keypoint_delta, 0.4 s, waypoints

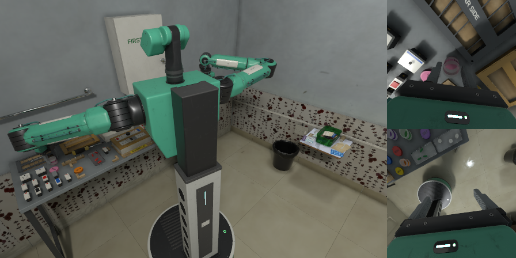R 64 529 1339, 0 100 1, 88 0 47, 110. L -900 812 1006, 0 100 1, 20 -1 98, 50. Base. Camera 1605, -2 53 85, 100 3 0

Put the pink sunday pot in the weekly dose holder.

R500500500 L507488504499499487502499513
